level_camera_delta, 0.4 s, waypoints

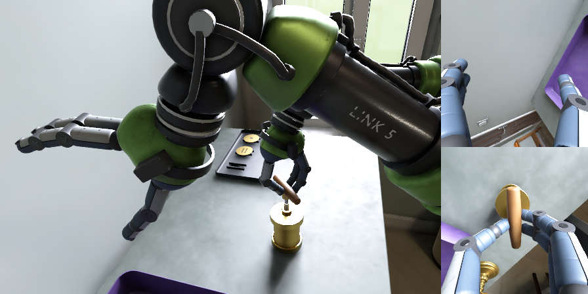R 93 420 506, 7 100 3, 93 -7 37, 12, tips 0 -14 144, 12 15 147, -12 15 146. L -171 192 261, -88 46 15, 45 89 -8, 126, tips 0 75 145, 12 -74 147, -12 -74 147. Base. Camera 598, -6 51 86, 99 12 0

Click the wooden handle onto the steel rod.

R502511500500500500488t500529484i500474487m500475487 L500500500 B500500500
